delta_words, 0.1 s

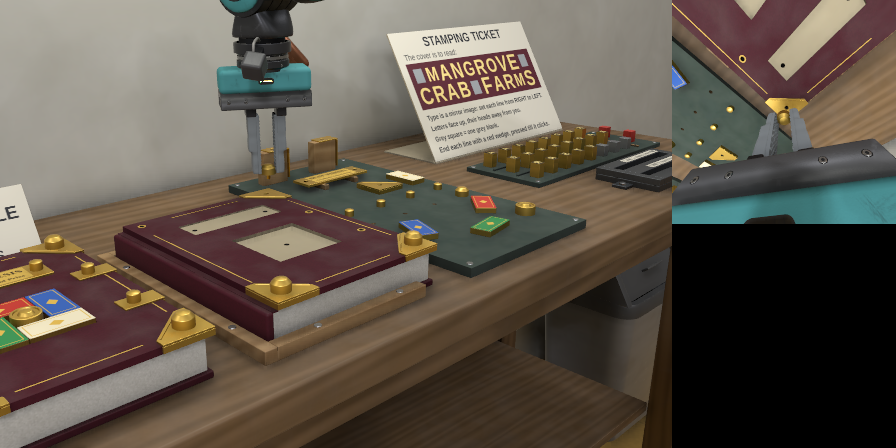R -89 238 934, 1 100 0, -98 1 -21, 18. Base. Camera 315, 0 32 95, 100 1 0

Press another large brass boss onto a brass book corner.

R left 5 down 1 near 1 ccw 2 close 18 B500500500
